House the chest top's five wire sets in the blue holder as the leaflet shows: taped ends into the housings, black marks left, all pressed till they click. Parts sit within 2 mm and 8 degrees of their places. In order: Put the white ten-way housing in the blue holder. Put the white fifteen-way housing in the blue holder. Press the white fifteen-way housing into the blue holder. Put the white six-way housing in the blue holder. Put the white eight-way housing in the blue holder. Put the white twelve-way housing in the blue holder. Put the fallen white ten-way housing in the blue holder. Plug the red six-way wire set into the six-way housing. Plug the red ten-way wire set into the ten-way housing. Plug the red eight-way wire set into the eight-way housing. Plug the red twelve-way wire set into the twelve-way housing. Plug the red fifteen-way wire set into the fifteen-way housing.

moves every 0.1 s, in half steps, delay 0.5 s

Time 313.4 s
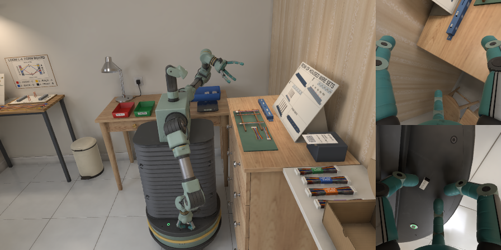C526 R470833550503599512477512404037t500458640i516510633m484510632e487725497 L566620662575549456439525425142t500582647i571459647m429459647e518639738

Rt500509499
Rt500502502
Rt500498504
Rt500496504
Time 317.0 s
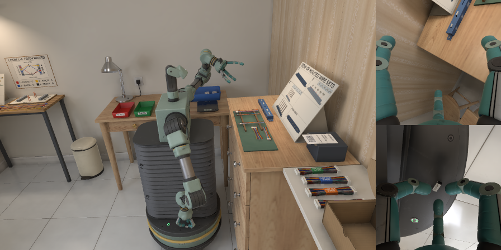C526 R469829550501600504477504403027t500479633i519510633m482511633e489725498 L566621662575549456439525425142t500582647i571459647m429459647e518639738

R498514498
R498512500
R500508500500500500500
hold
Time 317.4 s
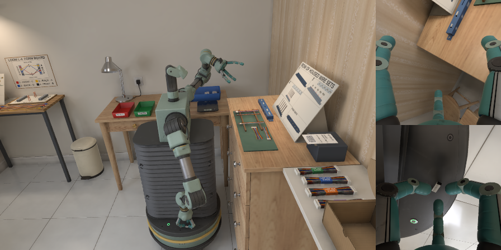C526 R469830549501600503477503403027t500479633i519510633m482511633e489726498 L566621662575549456439525425142t500582647i571459647m429459647e518639738

hold
hold
hold
R500500500e500504496 Le504504498
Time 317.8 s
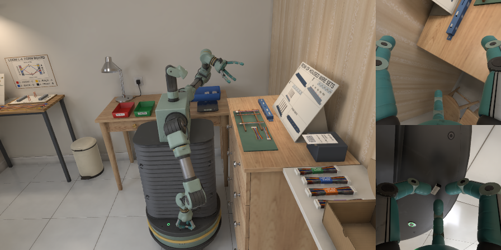C526 R469833549500600502477502403027t500479633i519510633m482511633e489727500 L566621662575549456439525425142t500582647i571459647m429459647e518639738

R498502500e500506496 L498500498
R498504500e500508496 L498502498
hold
hold
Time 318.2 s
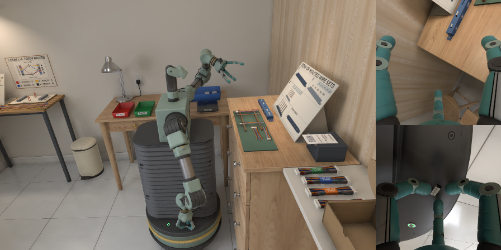C526 R469833549500600502477502403027t500479633i519510633m482511633e489727500 L566621662575549456439525425142t500582647i571459647m429459647e518639738

hold
hold
hold
hold
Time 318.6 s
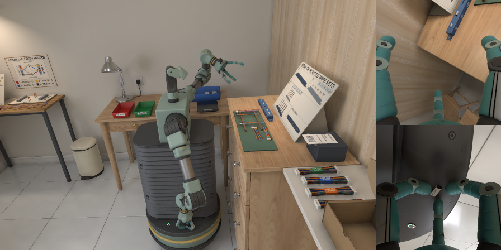C526 R469834549500600502477502403027t500479633i519510633m482511633e489728500 L566621662575549456439525425142t500582647i571459647m429459647e519640738

R500500500 L498500498
hold
hold
hold
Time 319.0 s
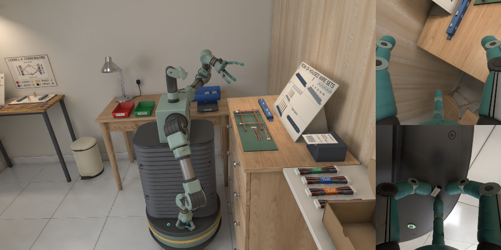C526 R469834549500600502477502403027t500479633i519510633m482511633e489728500 L566621662575549456439525425142t500582647i571459647m429459647e519640738

hold
Rt500505500i495498500m504497500
hold
Rt500505500m504498500
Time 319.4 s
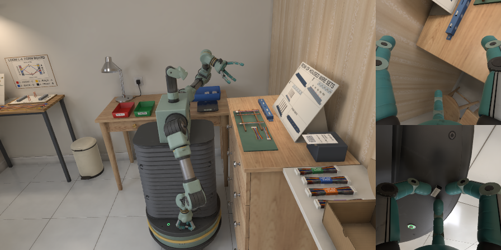C526 R469834549500600502477502403027t500479633i519510633m482511633e489728500 L566621662575549456439525425142t500582647i571459647m429459647e519640738

Rt500504500i495497500m505498500
Rt500504500i496497500m504498500
Rt500504500i496497500m504497500
Rt500504500i495497500m504497500
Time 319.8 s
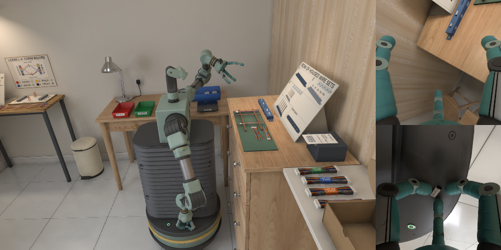C526 R469834549500600502477502403023t500481633i517510633m483509633e489728500 L566621662575549456439525425142t500582647i571459647m429459647e519640738

Rt500504500i495498500m504497500
Rt500499500i500500499m505497500
Rm505497499
Rm506497499
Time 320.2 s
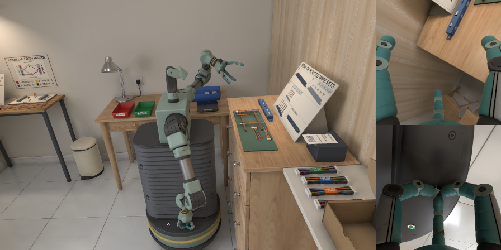C526 R469834549500600502477502403011t500486633i511506633m488507633e489728500 L566621662575549456439525425142t500582647i571459647m429459647e519640738

Rt500505498i495498498m503498497
R500500500t500507497i493496497m504498496
hold
Rt500504497i495497497m502498497
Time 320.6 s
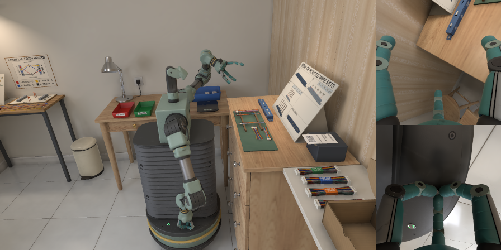C526 R469834549500600502477502403007t500487634i510505633m491505634e489728500 L566621662575549456439525425142t500582647i571459647m429459647e519640738

Rt500504497m503497497
Rt500505497i494496497
Rt500504498i495497498m502497498
Ri495497497
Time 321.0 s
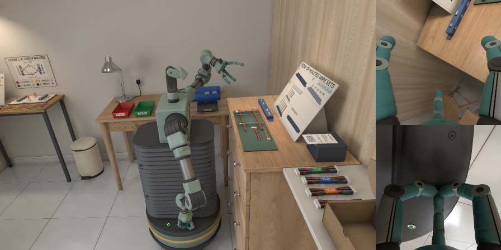C526 R469834549500600502477502403006t500487634i509506633m493505633e489728500 L566621662575549456439525425142t500582647i571459647m429459647e519640738

Rt500505497m503497497
Ri494496496m504497496
R498496500
R498490500
R498482498i495497496m503497497
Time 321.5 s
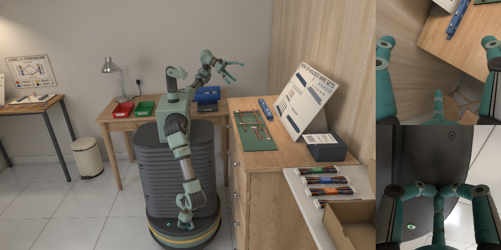C526 R469834549501600502477502403006t500488634i509506633m493505633e489728500 L566621662575549456439525425142t500582647i571459647m429459647e519640738

R500476498t500504497i496498497m502498498
R500472498
R500470496
R499468494
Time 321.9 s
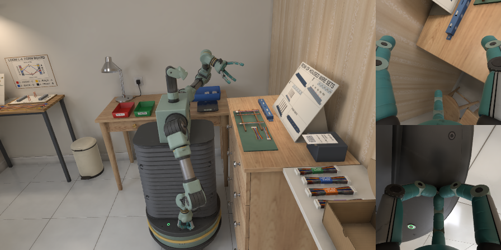C526 R469834549501600502477502403006t500488634i509506633m492505633e489728500 L566621662575549456439525425142t500582647i571459647m429459647e519640738

R499466490
R497472492
hold
hold
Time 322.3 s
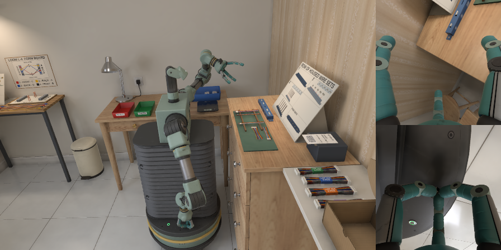C526 R469831549500600502477502403006t500488634i509506633m492505633e489727498 L566621662575549456439525425142t500582647i571459647m429459647e519640738

hold
R500498500
hold
R501492494506500499500
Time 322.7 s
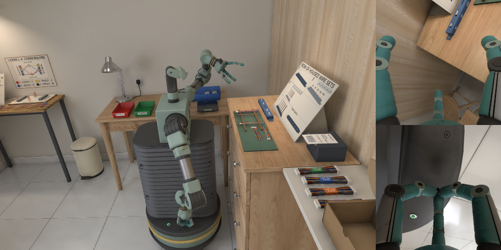C526 R469826548500600502477502403006t500488633i509506633m492505633e489725495 L566621662575549456439525425142t500582647i571459647m429459647e519640738

R508478481518498498500
R512464464532496498500
R517452456540496497500
R518448453546496496500i495497496
R518446453548496496500m503497498
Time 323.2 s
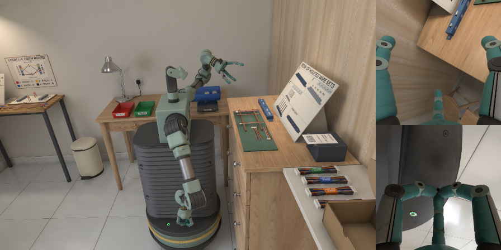C526 R469825548500600502477502403006t500488633i509506633m492505633e488724494 L566621662575549456439525425142t500582647i571459647m429459647e519640738

R518446453548494496500t500505497i494497496 L496498500
R518446453548494494500
R515448456546494494500
R511454458540496495500
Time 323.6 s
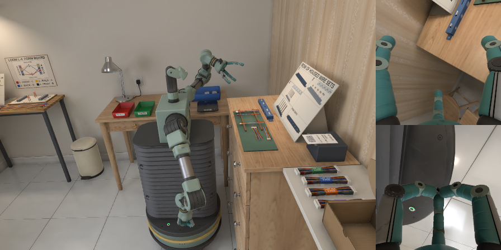C526 R471820543501598517479517404006t500488633i509506633m492505633e488717486 L566621662575549456439525425142t500582647i571459647m429459647e519640738

R509460461536494498500
R509464461532494498500t500504497
R511460458534494496500i495497496m503497498
R513460460533496494500i496497497
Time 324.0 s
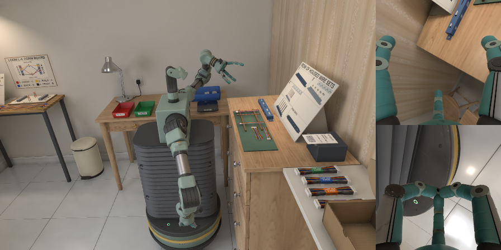C526 R474812537503591542482542411006t500488633i508506633m492505633e483703474 L566621662575549456439525425142t500582647i571459647m429459647e519640738

R513468472526500495500
R510480487
hold
R502496500
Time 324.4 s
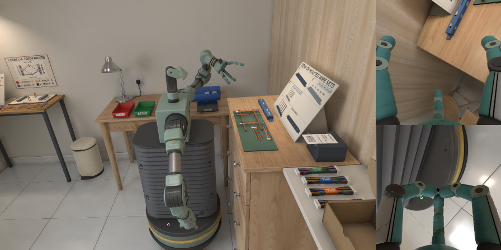C526 R476806531503581559485558420006t500488633i508506633m492505633e468695469 L566621662575549456439525425142t500582647i571459647m429459647e519640738

R500498500502500500500
hold
hold
hold
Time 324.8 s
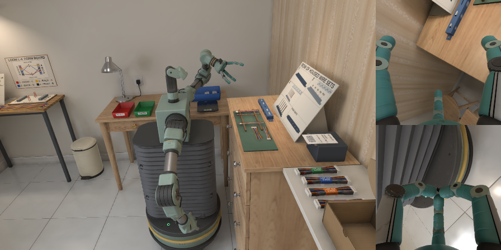C526 R477801527504572569487569428006t500488633i508506633m492505633e460692468 L566621662575549456439525425142t500582647i571459647m429459647e519640738

hold
R498496500 L498494500
R498490500e502492500 L498488500e502492500
R498480500e502482500 L498480500e502484500
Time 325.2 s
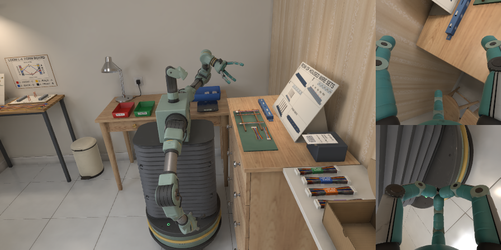C526 R478801527504572569487569429006t500488633i508506633m492505633e460692468 L566621662575549456439525425142t500582647i571459647m429459647e519640738

R500468500e502470500 L498470500e500472500
R500458500e502460500 L498460502e500462500
R500450500e502452500 L498450502e500452500
R500440500e502442498 L498440502e502444500
R500432500e501434496 L498432500e504436498
R498430500e500432496 L498428500e503434496
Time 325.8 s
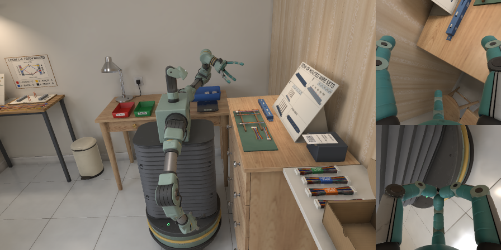C526 R477800527504572570487569429006t500488633i508506633m492505633e460692468 L566620662575549456439525425142t500582647i571459647m429459647e519639738

R498434500e500436498 L498434500e504438498
R498436500e500438500 L498436500e502440500
R500436502e500438500 L498436500e500440500
R500436502e500440500 L498436500e500438500
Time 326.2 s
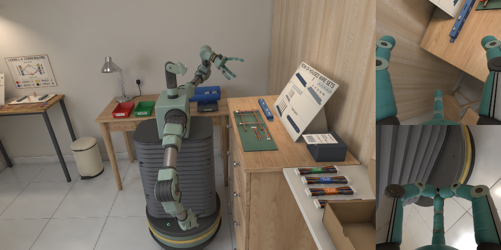C526 R478793527504572570487569429006t500488633i508506633m492505633e460684468 L566613662575549456439525425142t500582647i571459647m429459647e519633738

R500438500e500440500 L496436500e500440500
R498442500e500442500 L496440500e500444500
R498444500e500446500 L496444502e500446500
R498446500e500448500 L498446502e500448500
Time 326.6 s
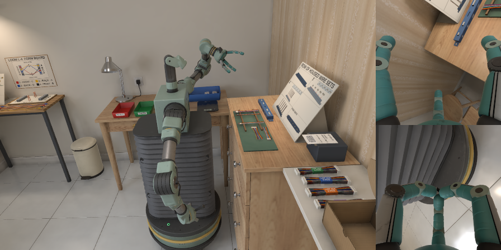C526 R478782527504572570487569429006t500488633i508506633m492505633e460674467 L566603662575549456439525425142t500582647i571459647m429459647e519622738

R498446500e502448500 L498446502e500450500
R500446500e502448500 L498446500e502448500
R500446500e502448500 L498444500e502448500
R500446500e500448500 L498444500e502448500
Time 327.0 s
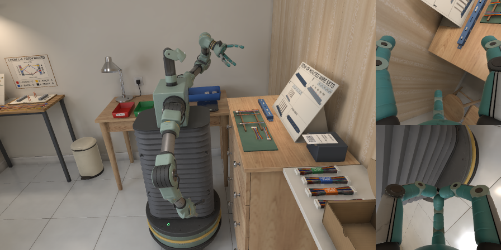C526 R478772527504572570487569429006t500488633i508506633m492505633e460664467 L566593662575549456439525425142t500582647i571459647m429459647e519613738

R498446500e500448500 L498446500e500448500
R498446502e500448500 L496446500e500448500
R498444502e500446500 L496446500e500448500
R498446500e500446500 L496446502e500448500
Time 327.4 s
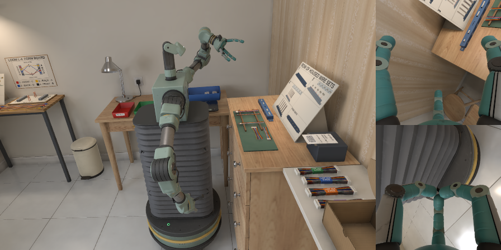C526 R478764527504572570487569429006t500488633i508506633m492505633e460656467 L566585662575549456439525425142t500582647i571459647m429459647e519604738

R498446500e500448500 L498446502e500448500
R498448500e500448500 L498446502e500450500
R498448500e500450500 L498448500e502450500
R500444500e502446500 L498444500e502448500
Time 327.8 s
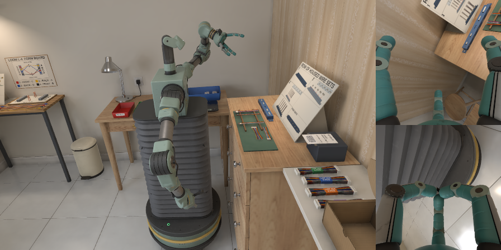C526 R478756527504572570487569429006t500488633i508506633m492505633e460648467 L566576662575549456439525425142t500582647i571459647m429459647e519596738

R500442500e502444500 L498442500e502446500
R500442500e502444500 L498442500e502444500
R498444500e500446502 L496444500e500446500
R498442500e500444500 L496442500e500444500
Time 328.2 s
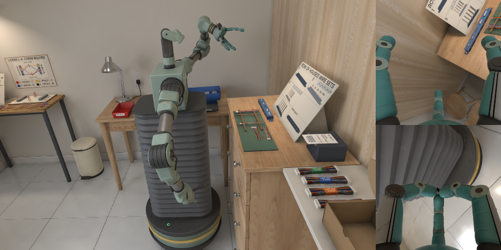C526 R478748527504572570487569429006t500488633i508506633m492505633e460640467 L566568662575549456439525425142t500582647i571459647m429459647e519588738

R498444500e500446500 L496444500e500446500
R498446500e500448500 L498444502e500448500
R498448500e500448500 L498446502e502450500
R498446502e500448500 L498444502e502448500
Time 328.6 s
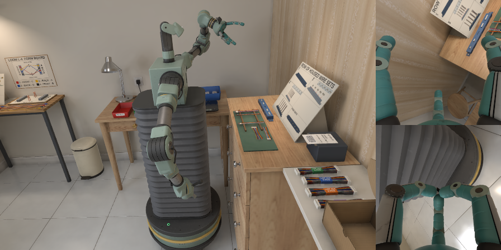C526 R478739527504572570487569429006t500488633i508506633m492505633e460631467 L566560662575549456439525425142t500582647i571459647m429459647e519579738

R498446502e500448502 L496446500e500448500
R498452502e500452504 L496452500e498450502
R500460500e501462506 L496462500e497460504
R500472500e500472504 L498472502e497472504
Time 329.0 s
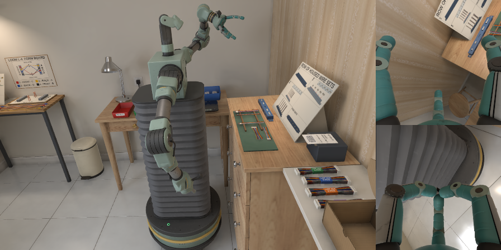C526 R478731527504572570487569429006t500488633i508506633m492505633e460622467 L566551662575549456439525425142t500582647i571459647m429459647e519571738

hold
R498492500 L498492500
hold
hold
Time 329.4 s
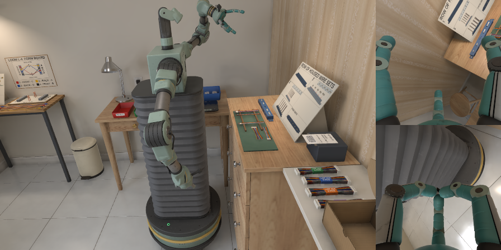C526 R478722527504572570487569429006t500488633i508506633m492505633e460614467 L566543662575549456439525425142t500582647i571459647m429459647e519563738

hold
hold
R509474489494500501500
R519448477488502501500
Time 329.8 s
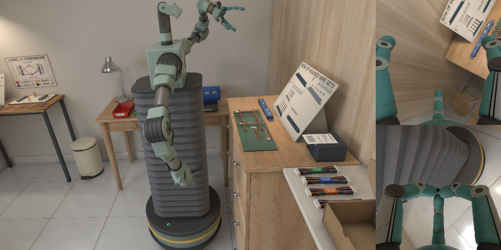C526 R478719527504572570487569429006t500488633i508506633m492505633e460611468 L566540662575549456439525425142t500582647i571459647m429459647e518559738

R531416462480502502500
R540394453476502503500
R545380444472502503500
R549374441472504503500
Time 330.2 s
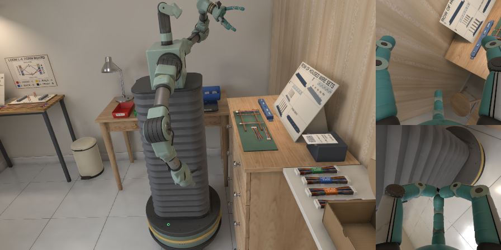C526 R478719527504572570487569429006t500488633i508506633m492505633e460611468 L566540662575549456439525425142t500582647i571459647m429459647e519559738

R549372439470506504500
R549370441470506504500
R549370439470506504500
R551372441470504504500
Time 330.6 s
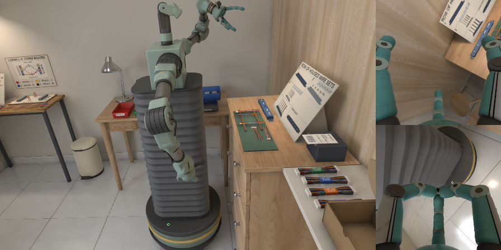C526 R483707521503579562485561423006t500488633i508506633m492505633e463599463 L566540662575549456439525425142t500582647i571459647m429459647e519559738

R555372441470504504500
R560374444468504504500
R568378449468506504500
R577384456468508504500e490444513
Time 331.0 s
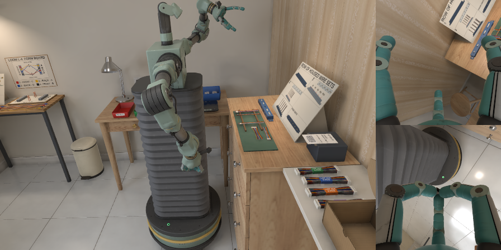C526 R491688511503587548482548414006t500488633i508506633m492505633e465577460 L566540662575549456439525425142t500582647i571459647m429459647e519559738

R586398465475522509500
R594410474481540512500
R601424483486554516500
R606436491488560516500
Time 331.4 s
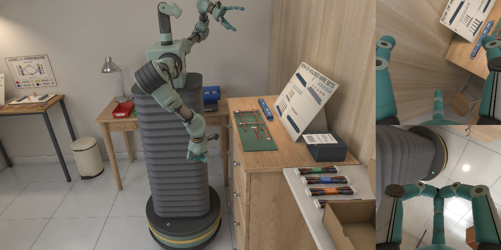C526 R500668502502594533480533408006t500488633i508506633m492505633e463558461 L566540662575549456439525425142t500582647i571459647m429459647e519559738

R604448497490558515500
R595458500492554513500
R587464501493550511500
R581470504493548509500i495498497e569680507
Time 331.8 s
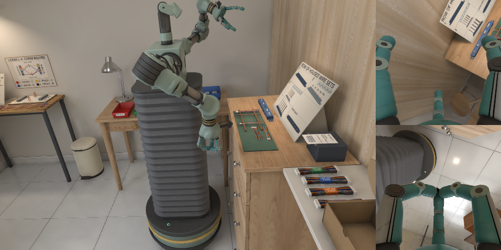C526 R514653496500598519466518408006t500488633i508506633m492506633e462551463 L566540662575549456439525425142t500582647i571459647m429459647e519559738

R583472506493546509500i495497496
R588476509491548509500i494497496m504496497
R598480514489550511500
R609486517487556512500
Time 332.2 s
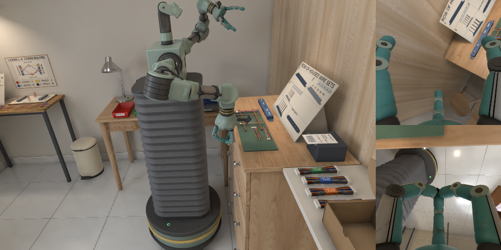C526 R530645495498599514439510421006t500488633i508506633m492506633e468565460 L566540662575549456439525425142t500582647i571459647m429459647e519559738

R615496520487558512500i495498497m503497498e636524543
R617506520485560510500m504497497e629502544
R615516518485560508500e621486545
R611522516485558506500t500504498i496498497m503497498e613482548
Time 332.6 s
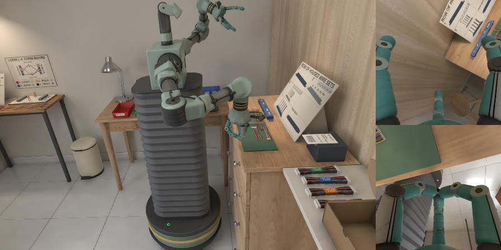C526 R544641495496599511420504440006t500488633i508506633m492505634e479590462 L566540661575549456439525425142t500582647i571459647m429459647e519559738

R605524515487554506500m503497497e605482551
R595524514486548504500t500504497i495497496m504497497e595484553
R572528511490538501500e572490543
R547532508492526501500e548496532
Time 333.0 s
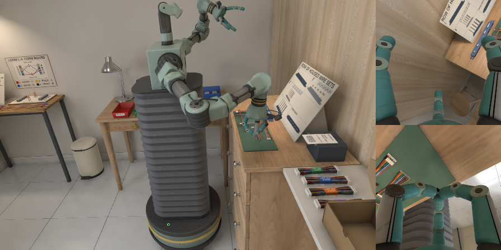C526 R562641498492599507406495468006t500488633i508506633m492505634e500597468 L567540662575549456439525425142t500582647i571459647m429459647e519559738

R523536503
R508536501
R500526500t500503498i496498497m503497498
hold
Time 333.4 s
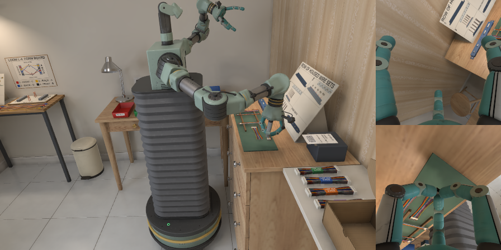C526 R579645500489599502401490497006t500488634i508506633m492505634e516594476 L566540662575549456439525425142t500582647i571459647m429459647e519559738

hold
hold
hold
hold
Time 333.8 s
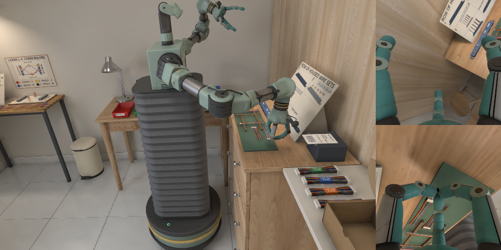C526 R583651501489599500401489506006t500488633i508506633m492505634e522594480 L566540662575549456439525425142t500582647i571459647m429459647e519559738

hold
R496496499
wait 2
R496496500
hold
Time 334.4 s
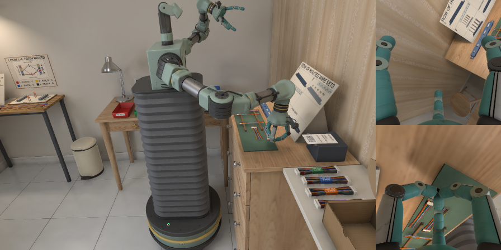C526 R583653501489599500401489506006t500488633i508506633m492505634e522595480 L566540662575549456439525425142t500582647i571459647m429459647e519559738

hold
R498498500
R501504496500500498500
R505508491500500496500
R507514489501500494500
R508514487501500494500
R505514489501500494500
R503512494
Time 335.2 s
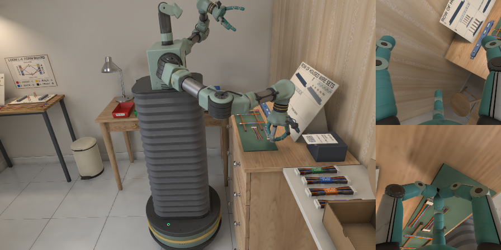C526 R583652501489599500401489506006t500488633i508506633m492505634e522595480 L566540662575549456439525425142t500582647i571459647m429459647e519559738

R500512498
R498510500
R498506500
R498502500
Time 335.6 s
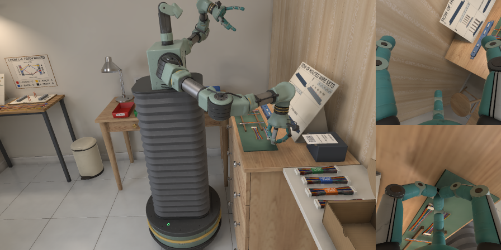C526 R585655499492600501400492506006t500488633i508506633m492505634e521596480 L566540662575549456439525425142t500582647i571459647m429459647e519559738

hold
hold
hold
R498500500
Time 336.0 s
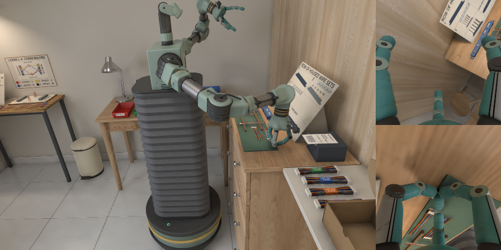C526 R585657498493600501400493505006t500488633i508506633m492505634e521598480 L566540662575549456439525425142t500582647i571459647m429459647e519559738

R500502498
hold
hold
Rt500504498m503497498
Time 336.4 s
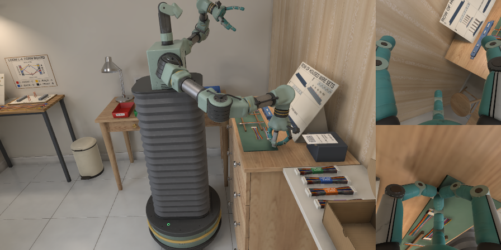C526 R585657498493600501400493505006t500488633i508506633m492505633e521598480 L566540662575549456439525425142t500582647i571459647m429459647e519559738

Rt500504497i495497496
Rm504497497
hold
Rt500502499i497499498m502498499
